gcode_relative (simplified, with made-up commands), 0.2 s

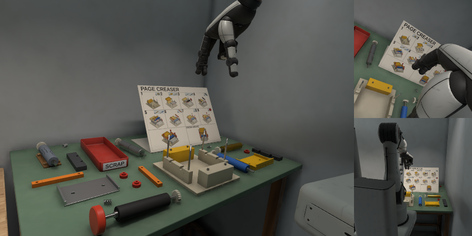R 553 108 352, 0 0 -100, 100 0 0, 136, tips 21 -16 175, 34 148 177, 9 149 178, -14 57 94, -30 55 85. Base. Camera -20 520 335, 87 -45 -20, -44 -90 8

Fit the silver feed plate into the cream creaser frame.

G91 G1 X-1.4 Y2.4 Z0.4 A-0.1 B-0.1 C0.0 S136.3
M100 (base) -17.6 44.5 0.0
